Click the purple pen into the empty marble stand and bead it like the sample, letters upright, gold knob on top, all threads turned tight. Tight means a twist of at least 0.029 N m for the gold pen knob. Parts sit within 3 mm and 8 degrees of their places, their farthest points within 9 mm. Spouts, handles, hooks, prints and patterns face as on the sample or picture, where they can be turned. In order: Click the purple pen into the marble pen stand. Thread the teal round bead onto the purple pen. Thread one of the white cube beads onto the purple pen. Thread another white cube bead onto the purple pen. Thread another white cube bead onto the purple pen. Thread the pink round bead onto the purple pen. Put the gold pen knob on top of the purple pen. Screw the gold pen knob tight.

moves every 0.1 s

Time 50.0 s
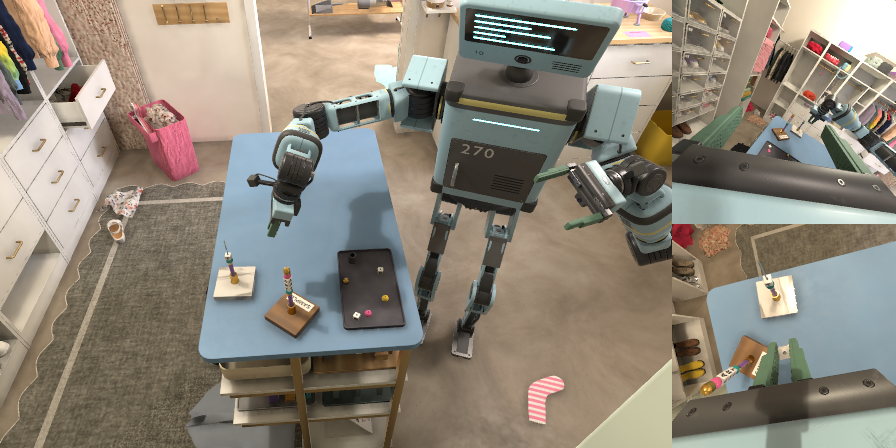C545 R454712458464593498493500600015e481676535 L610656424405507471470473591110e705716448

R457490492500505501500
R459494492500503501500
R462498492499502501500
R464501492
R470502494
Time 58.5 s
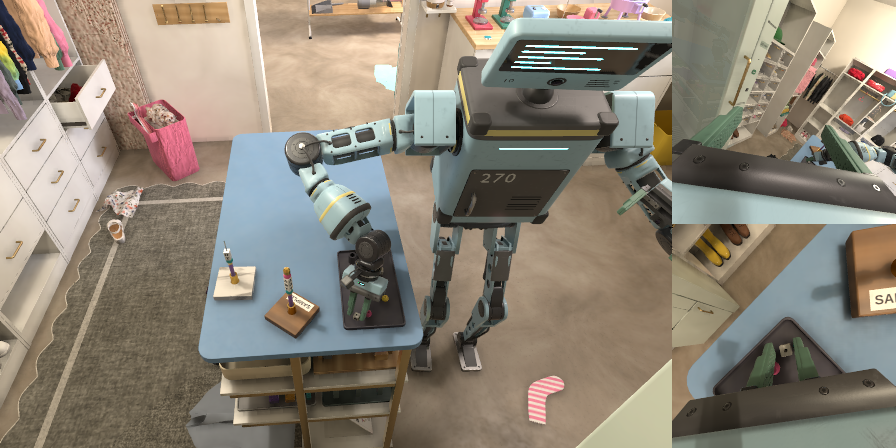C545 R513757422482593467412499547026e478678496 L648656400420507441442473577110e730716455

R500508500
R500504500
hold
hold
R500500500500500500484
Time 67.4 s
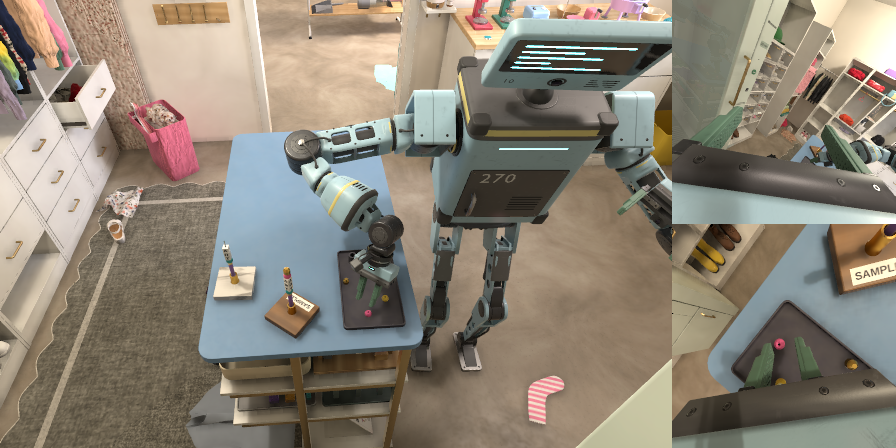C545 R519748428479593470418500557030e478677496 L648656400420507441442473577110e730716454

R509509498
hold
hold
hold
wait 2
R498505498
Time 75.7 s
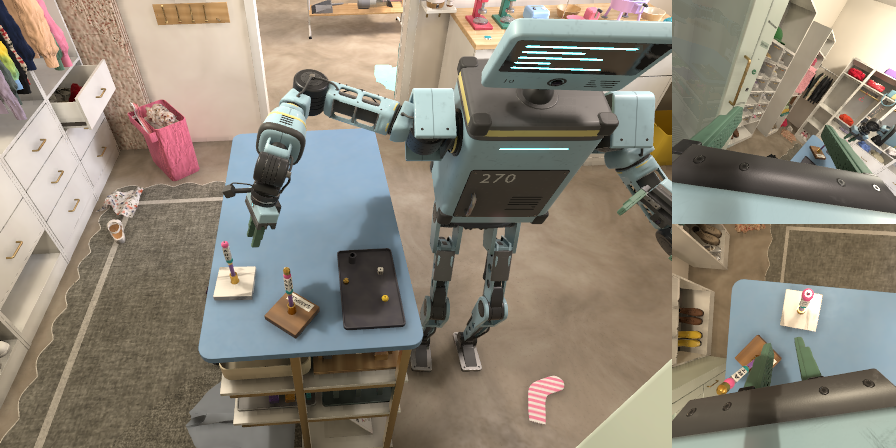C545 R448710448471595487462501592030e482650530 L648656400420507441442473577110e730716454

R553512504503509490500
R552519505502509490500
R548525505502508490500e498505498
R545531505503508490500
R542534504502507491500
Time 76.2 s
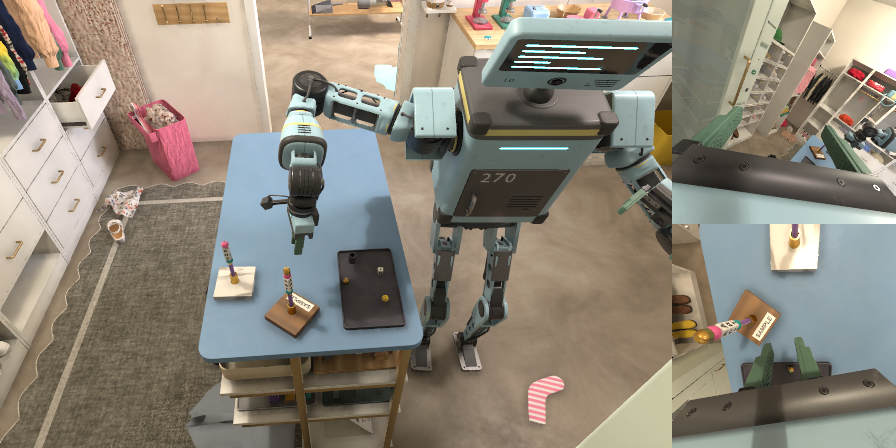C545 R475721451486599495477502597030e481651529 L648656400420507441442473577110e730716455

R539537504502507492500
R537537504502506493500
R536536504502505494500
R533534504501504495500
R530530503501503496500
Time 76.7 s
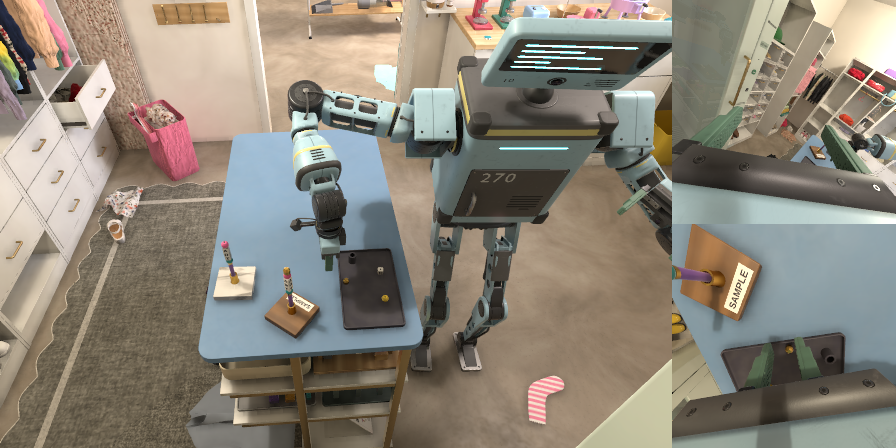C545 R495741453498600499488500599030e479655522 L648656400420507441442473577110e730716455

R528528502
R523523502500501499500
R516516502
R509509501
hold
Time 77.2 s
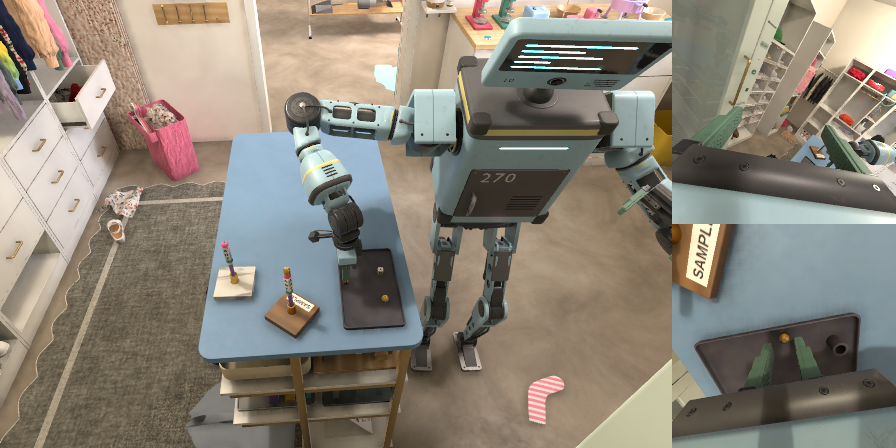C545 R506751454500600500490500599030e477659516 L648656400420507441442473577110e730716455

hold
hold
hold
hold
R500506500
R501512500
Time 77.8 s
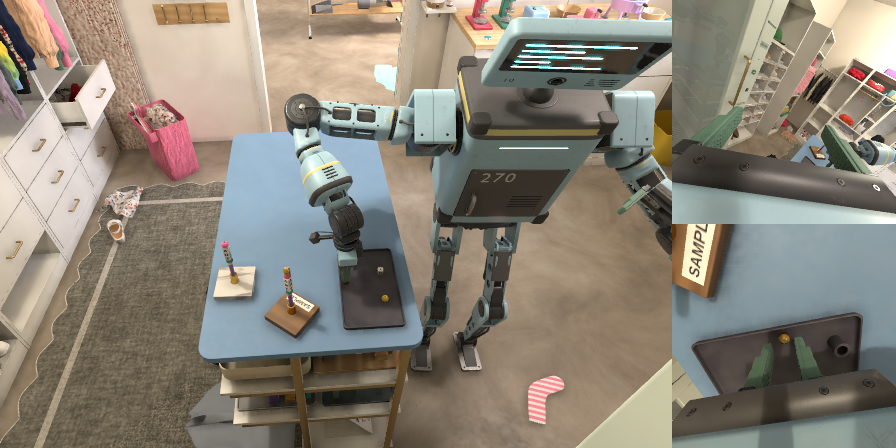C545 R506753454500600500490500599030e477660515 L649656400420507441442473577110e730716455

R501517500500499500500
R500518500
R500516500
R500511500
R500506500
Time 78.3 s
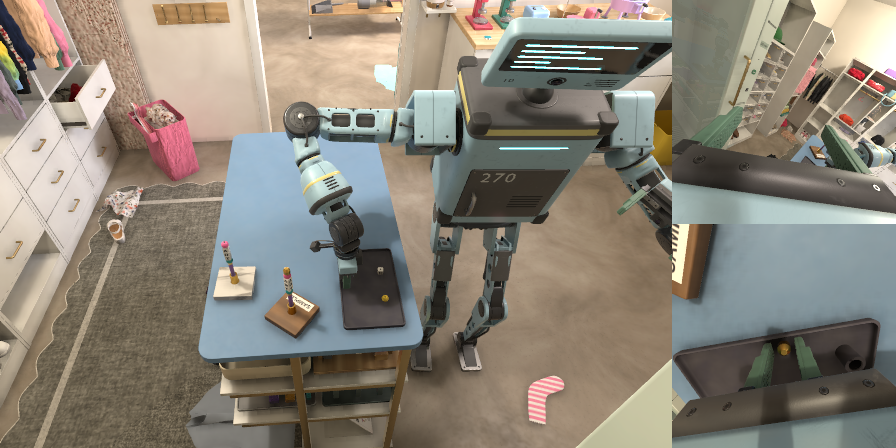C545 R506761454500600500489500599030e477663512 L648656400420507441442473577110e730716455

hold
hold
hold
R500500500500500500481
hold
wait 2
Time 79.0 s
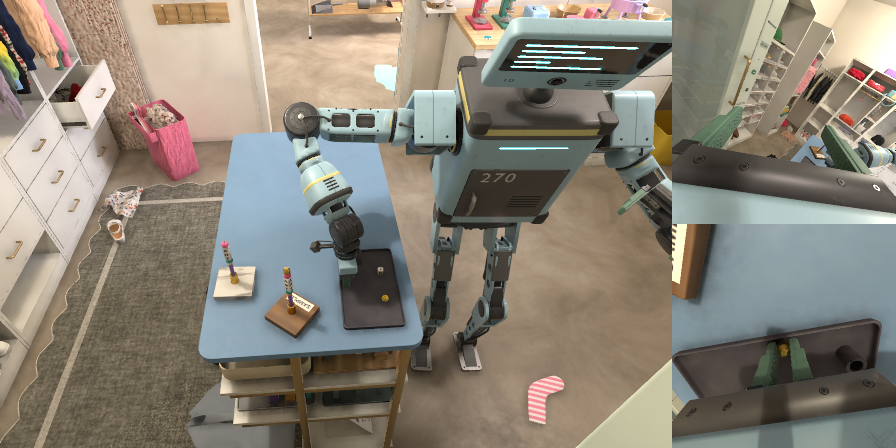C545 R506761454500600500489500599017e477663512 L648656400420507441442473577110e730716455

R500496500
R500490500500500500494
R500481500
R499470500500499500500
R495462500501497500500e503488517
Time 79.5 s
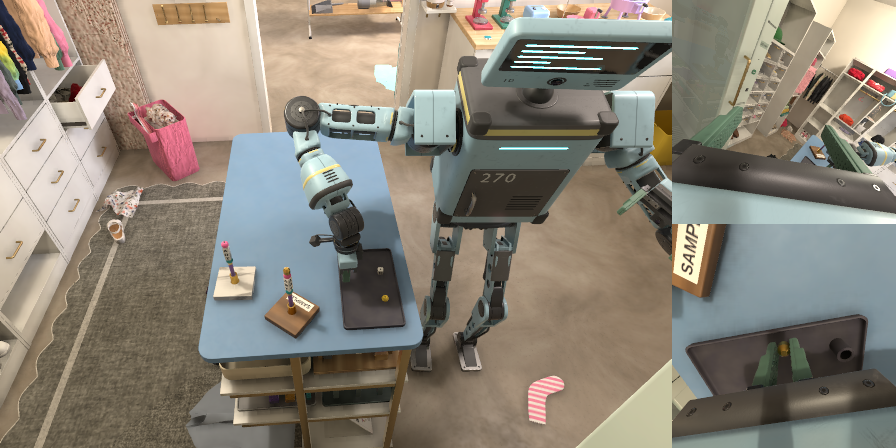C545 R506755454500600500489500599017e477660515 L648656400420507441442473577110e730716455

R490459500500493500500e504488521
R485465501500488500500
R480474501500484500500
R477483501500483500500
R476486501500482500500
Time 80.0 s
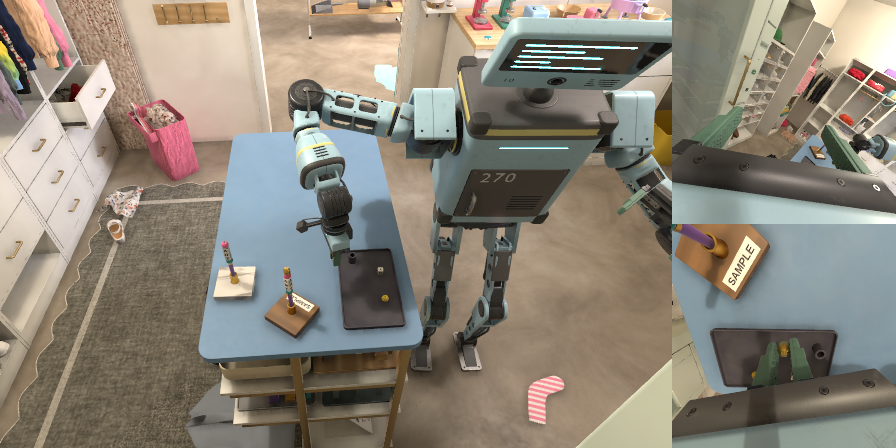C545 R499737455500600500469500595017e479654524 L649656400420507441442473577110e730716455

R476488501500482500500
R476488501500481500500
R475488501500481501500
R476488501500482501500
R476488501500482500500
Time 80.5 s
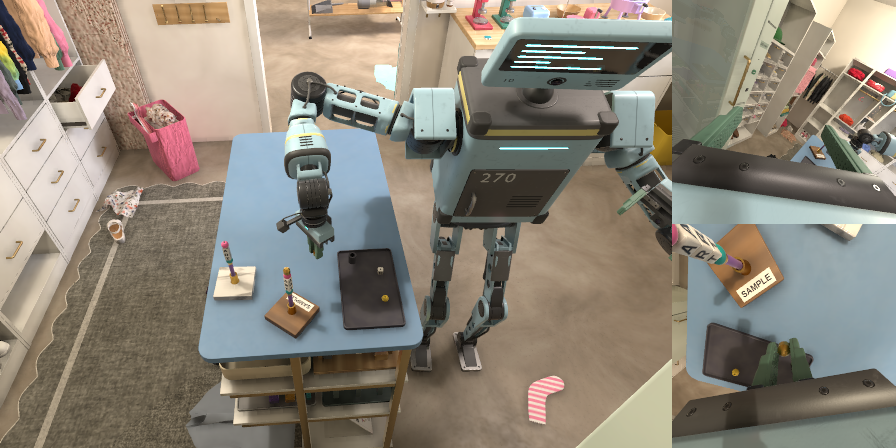C545 R484730455500600500436500577017e481651528 L648656400420507441442473577110e730716455

R476488502500482500500e502500506
R476489502500481500500e501502505
R476489501500481500500e500502503
R476488501500482501500
R476488501500482501500
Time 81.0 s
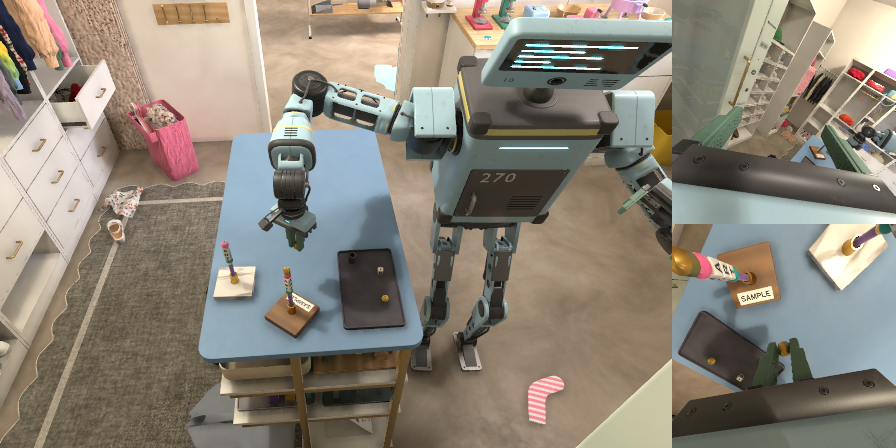C545 R473724456500600500416500554017e481651530 L648656400420507441442473577110e730716455

R476488501500481500500
R476488501500481500500
R476488501500482500500
R476488501500482501500
R476488501500481501500
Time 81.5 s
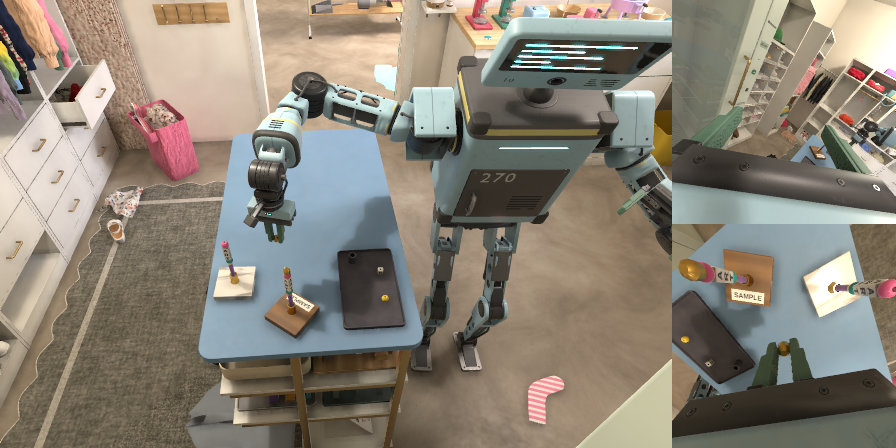C545 R460718456500600500403500523017e481652529 L648656400420507441442473577110e730716455

R476489502500481500500
R475489501500482500500
R474489501500482501500e497508492
R470490500500484501500
R463493498500486500500
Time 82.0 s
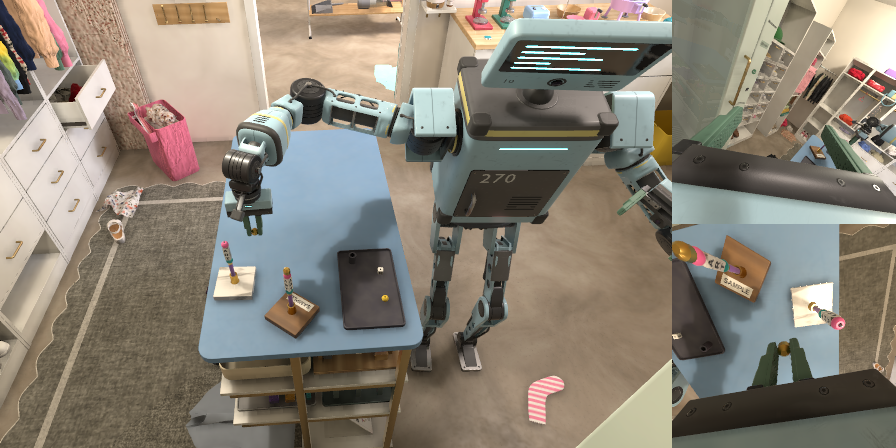C545 R444711457500600500401500486017e480655525 L649657400420507441442473576110e730716454

R460496497500490500500
R462501496500494501500
R469502496500497501500
R478503498
R487502499
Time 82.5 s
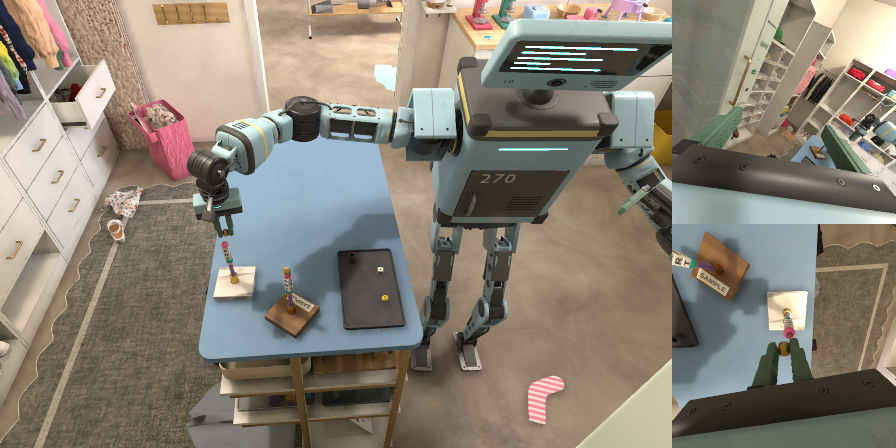C545 R426711455500600500403500476017e477661513 L648656400420507441442473577110e730716454

hold
hold
R500500500
hold
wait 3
R501502497
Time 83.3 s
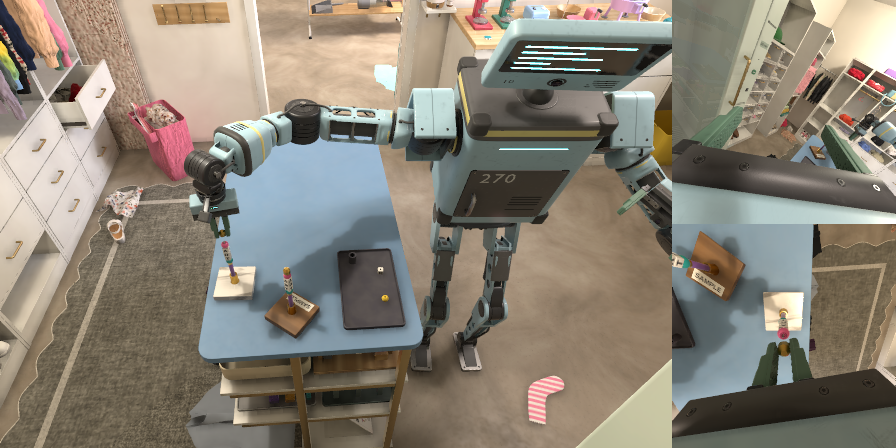C545 R425711455500600500403500476017e477661512 L648656400420507441442473577110e730716454

R501504494
R500506494
R500506496
R500505499
R500504500
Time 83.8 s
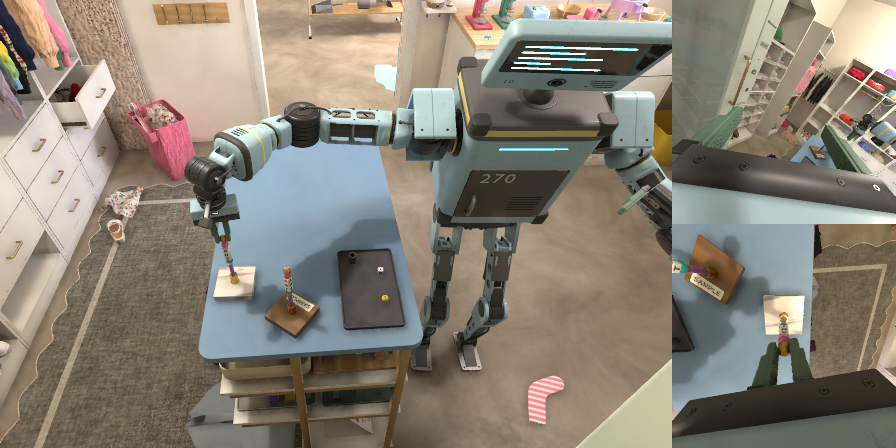C545 R425714453500600500403500476017e477662510 L648656400420507441442473577110e730716454

R500504500
hold
R500501500
hold
hold
R500501499500505500500
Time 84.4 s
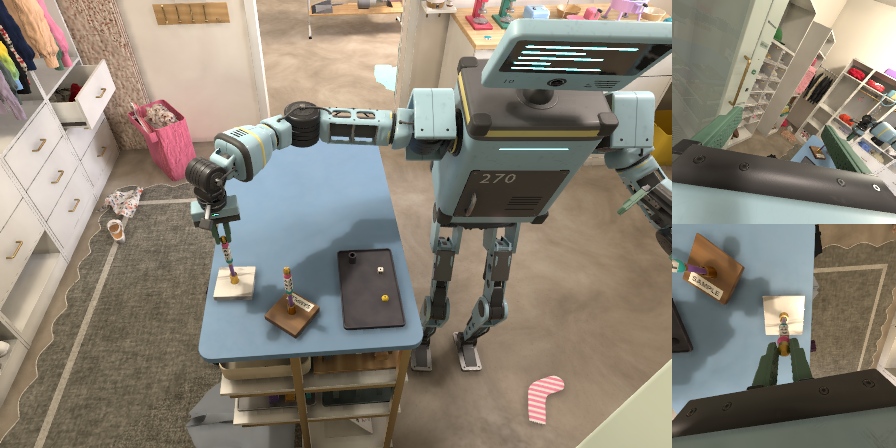C545 R425715453500600500403500476017e477662510 L649656400420507441442473577110e730716454

R500502499500510500500
R500502500500512500500
R500502500500514500500
R500502499500526500500
R500502499500540499500
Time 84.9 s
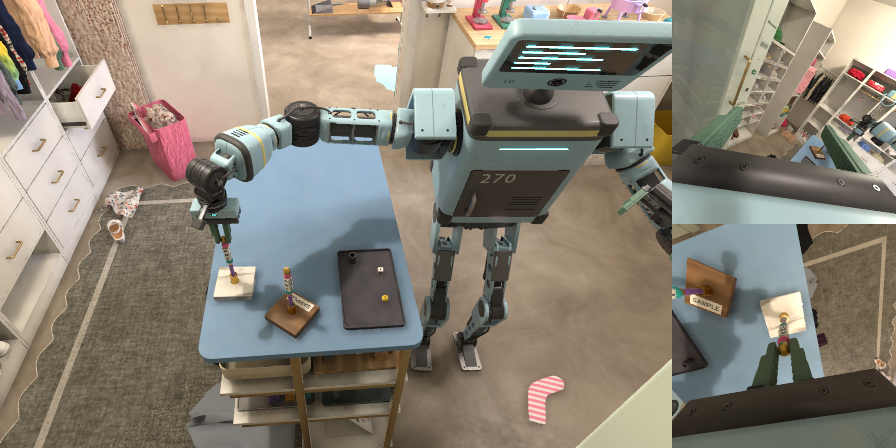C545 R425715453500600500400500505017e477662510 L649656400420507441442473577110e730716454

R500502500500549499500
R500502500500552500500
R500502499500552500500
R500502499500552499500
R500502499500553499500e500503499
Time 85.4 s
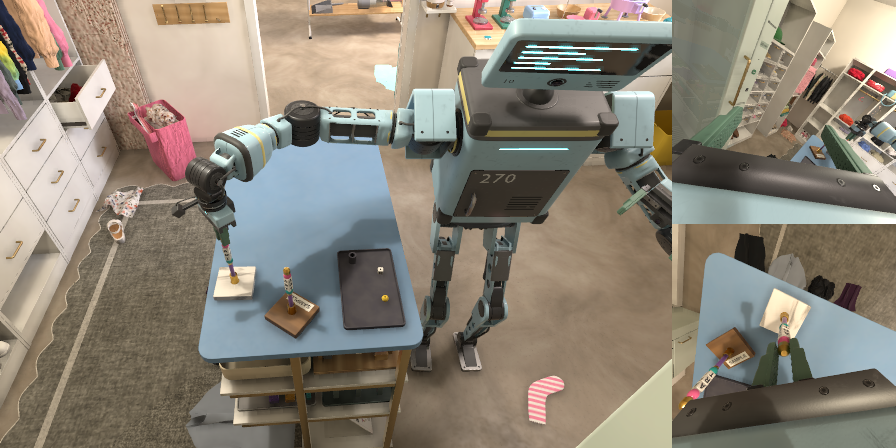C545 R425715453500600500444500583017e477662510 L649656400420507441442473577110e730716454

R501502499500552500500
R501502499500552500500
R500502499500552499500
R500502499499552499500
R501502499499552499500
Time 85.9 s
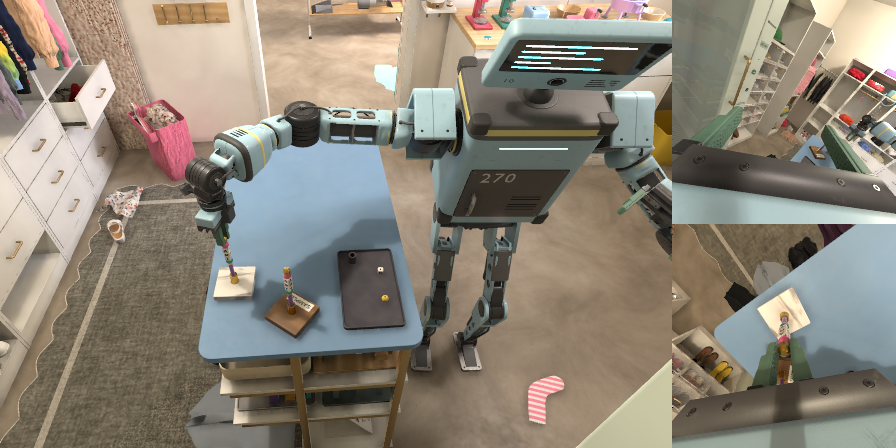C545 R425715453500600500536500593017e477662510 L649656400420507441442473577110e730716455

R501502499500552500500
R500502498500552499500
R500502498500553499500e501504500
R500502498500552500500
R500502498500550500500
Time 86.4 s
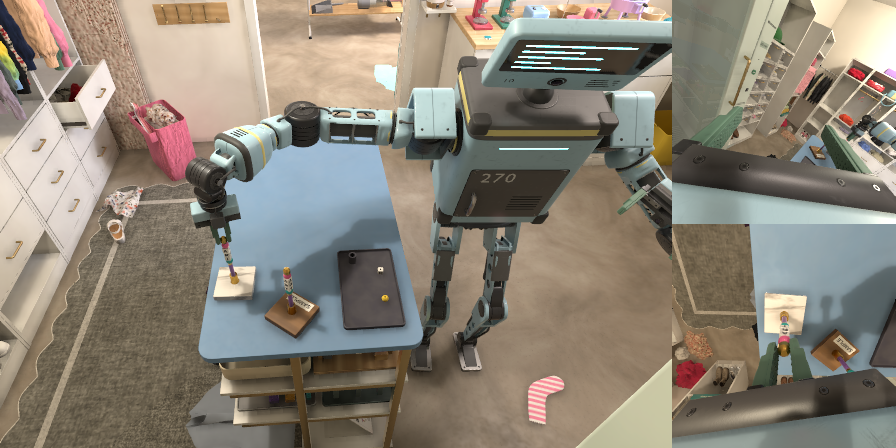C545 R425715453500600500597500523017e477662510 L649656400420507441442473577110e730716455

R500502499499547499500
R500502499499538499500
R500502498500528500500
R500502498500515500500
hold
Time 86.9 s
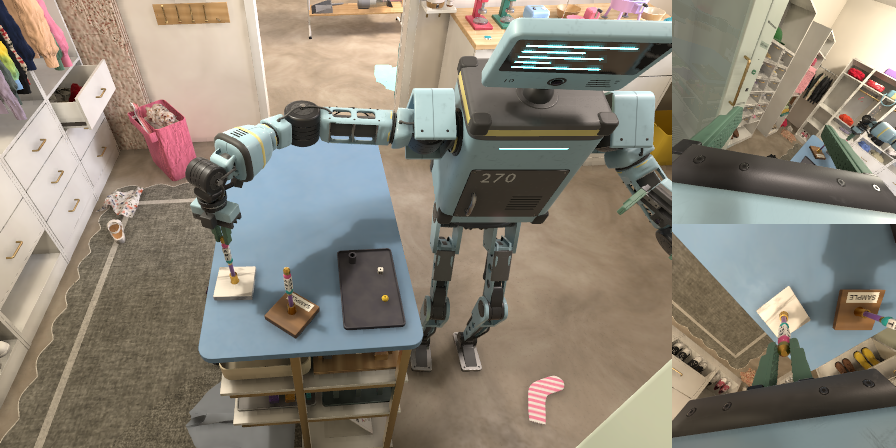C545 R425715453500600500593500463017e477662510 L649656400420507441442473577110e730716455

R500502499500501500500
hold
hold
R500500500
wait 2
R500500499
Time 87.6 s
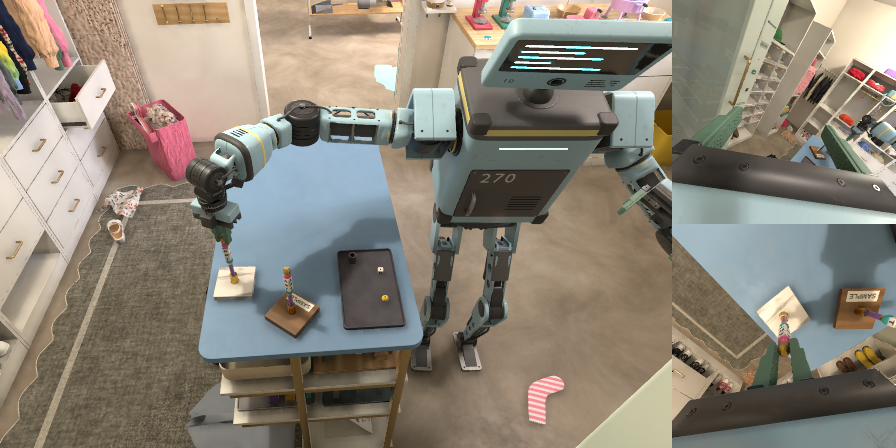C545 R425715453500600500593500462017e477662511 L648656400420507441442473577110e730716455

R500500499500500500510
R500500499500500500509
hold
R500501500500492500500
R499501500500481500500
